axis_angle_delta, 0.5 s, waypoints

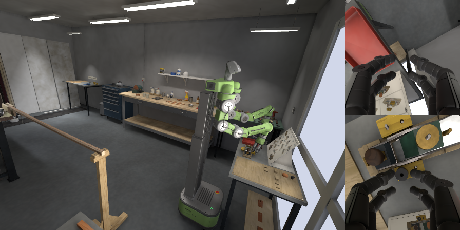R 396 88 50, -15 -4 -99, 30 95 -9, 27, tips 19 -21 147, 18 22 147, -18 22 147, -18 -22 147. L 441 475 135, 0 0 -100, 54 84 -1, 26, tips 18 21 146, 18 -21 147, -18 -21 147, -18 21 147. Base. Camera 278 -1432 766, -44 84 -32, 87 49 8

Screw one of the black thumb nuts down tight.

right position: -0.3 1.6 0.1; rotation: 0.28 0.00 0.96 61.5; gripper: 2.8; thumb: 0.0 -0.1 0.0; index: 0.0 0.0 0.0; middle: 0.0 -0.1 0.0; ring: 0.0 0.0 0.0
left position: 0.0 0.0 -0.1; rotation: 0.53 -0.84 0.01 0.1; gripper: 2.6; thumb: 0.0 0.0 0.0; index: 0.0 0.0 0.0; middle: 0.0 0.0 0.0; ring: 0.0 0.0 0.0
base: 0.0 0.0 0.0
